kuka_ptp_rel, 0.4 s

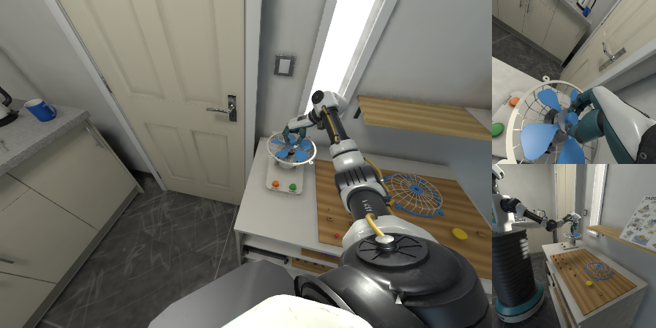R joints 38 45 69 67 -89 -52, 519 -494 185, -1 0 -100, 76 65 -1, 20, tips 15 30 124, 24 64 125, 6 65 125, -10 40 59, -21 40 53. Torso joints 385. Base. Head -26 47. Camera 71 -40 705, 60 -30 -74, -44 -90 1

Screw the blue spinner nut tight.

PTP_REL {A1 -12.70, A2 -0.55, A3 17.81, A4 -22.67, A5 10.32, A6 46.72}
GRIP(4.7)
SET_ring({ring_x 0.1, ring_y 0.8, ring_z -1.4})
SET_little({little_x -0.4, little_y 1.0, little_z -1.7})
